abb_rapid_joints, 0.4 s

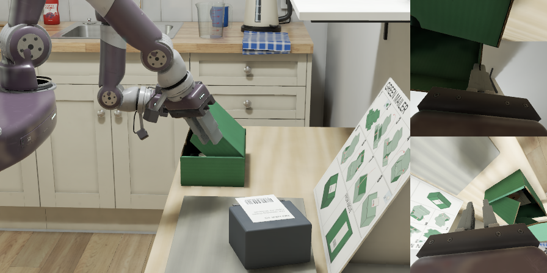R joints -23 6 53 81 -161 -10 131, 506 10 946, 46 25 -86, -75 63 -21, 22. L joints 31 13 76 96 -28 -86 0, 457 304 928, 99 4 -15, -5 100 -5, 2. Torso joints 689. Base. Camera 592 -1374 1380, -7 95 -30, 100 7 -1
T_ROB_R: MoveAbsJ [-22.5,6.3,52.9,80.6,-160.6,-9.5,131.3], vmax, fine, tool0;
T_ROB_R: g_MoveTo 21.8;
T_ROB_L: MoveAbsJ [30.8,12.8,76.4,95.8,-28.1,-85.8,0.4], vmax, fine, tool0;
T_ROB_L: g_MoveTo 1.7;
Set_torso [689.1];
Set_base [0.0,0.0,0.0];

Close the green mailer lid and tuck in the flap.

T_ROB_R: MoveAbsJ [-18.5,7.8,58.4,67.9,-143.1,-23.7,95.9], vmax, fine, tool0;
T_ROB_L: MoveAbsJ [30.7,12.2,75.8,96.7,-28.2,-84.0,0.8], vmax, fine, tool0;
T_ROB_L: g_MoveTo 0.2;
Set_torso [687.7];
Set_base [-0.1,0.0,0.0];
